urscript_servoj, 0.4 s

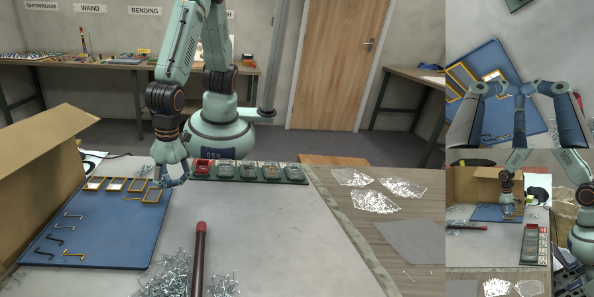R joints 16 20 114 5 35 -54, 401 -126 53, 0 -1 -100, 83 56 0, 2, tips 0 -9 133, 8 5 133, -8 4 133. Torso joints 168. Base. Camera 1017 14 488, -89 1 -45, -1 100 4
servoj([0.2857, 0.3576, 1.9828, 0.0833, 0.6172, -0.9376])
rq_move(251)
set_thumb([0.000, -0.009, 0.133])
set_index([0.008, 0.005, 0.133])
set_middle([-0.008, 0.004, 0.133])
set_torso([0.168])
set_base([0.000, 0.000, 0.0000])

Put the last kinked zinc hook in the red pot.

servoj([0.2297, 0.1984, 2.2650, 0.0858, 0.4972, -0.3756])
rq_move(255)
set_thumb([0.000, -0.003, 0.129])
set_index([0.001, 0.000, 0.127])
set_middle([-0.001, 0.001, 0.127])
